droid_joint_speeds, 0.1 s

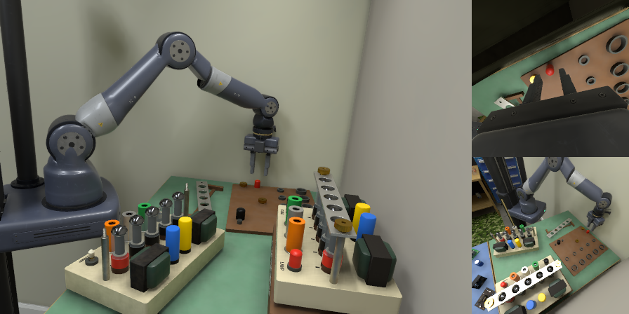R joints 2 53 59 0 68 -51, 636 -21 870, 0 0 -100, 75 -66 0, 36. Torso joints 449. Base. Camera 33 -991 1255, 44 85 -29, 89 -44 7

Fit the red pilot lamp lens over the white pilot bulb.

[0.01, 0.09, 0.19, 0.00, -0.27, -0.01, 0.71, -0.001, 0.000, 0.000, 0.00]
